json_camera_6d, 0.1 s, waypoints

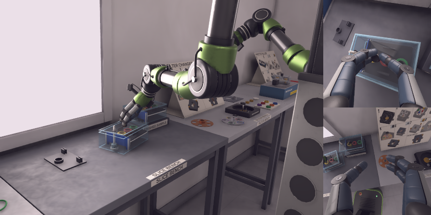R 239 -209 1258, -49 55 68, 74 -16 66, 43, tips 0 -31 146, 12 29 147, -12 29 147. L -144 53 1149, -64 75 14, 29 7 95, 8, tips 0 13 145, 12 -8 144, -12 -17 148. Camera 478, 4 -96 -28
{"right": {"position": [0.239, -0.209, 1.258], "rotation": [-0.468, -0.822, 0.324, 0.737, -0.161, 0.656], "gripper": 0.043, "thumb": [0.000, -0.031, 0.146], "index": [0.012, 0.029, 0.147], "middle": [-0.012, 0.029, 0.147]}, "left": {"position": [-0.144, 0.053, 1.149], "rotation": [-0.711, -0.652, 0.263, 0.289, 0.071, 0.955], "gripper": 0.008, "thumb": [0.000, 0.013, 0.145], "index": [0.012, -0.008, 0.144], "middle": [-0.012, -0.017, 0.148]}}

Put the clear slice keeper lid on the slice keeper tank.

{"right": {"position": [0.239, -0.209, 1.258], "rotation": [-0.480, -0.817, 0.319, 0.728, -0.168, 0.665], "gripper": 0.043, "thumb": [0.000, -0.031, 0.145], "index": [0.012, 0.030, 0.147], "middle": [-0.012, 0.030, 0.147]}, "left": {"position": [-0.143, 0.059, 1.150], "rotation": [-0.704, -0.666, 0.247, 0.285, 0.054, 0.957], "gripper": 0.000, "thumb": [0.000, 0.004, 0.142], "index": [0.012, -0.008, 0.144], "middle": [-0.012, -0.003, 0.142]}}
